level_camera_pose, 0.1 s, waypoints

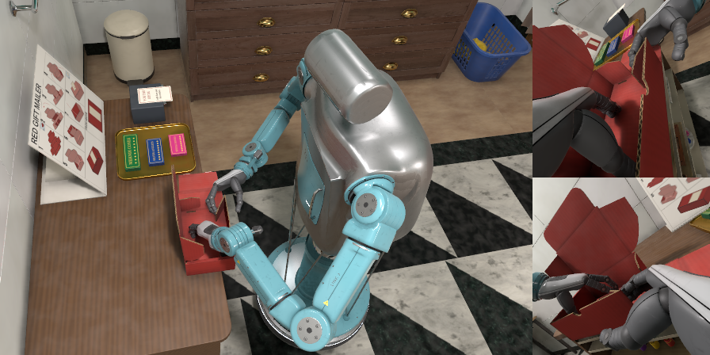R -18 1198 815, 12 16 -98, -99 3 -11, 50, tips 15 14 124, 21 80 125, 4 80 125. L -60 1220 698, -3 100 2, 72 3 -69, 96, tips 15 13 123, 22 -106 124, 4 -107 125. Base. Camera 1234, 7 78 62, 100 -8 0
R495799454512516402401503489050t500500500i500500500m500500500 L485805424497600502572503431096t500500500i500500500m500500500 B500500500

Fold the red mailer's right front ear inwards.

R492800457512516402401503488051i500499500m500499500 L486807424500600501573501431090t504488503m501513502
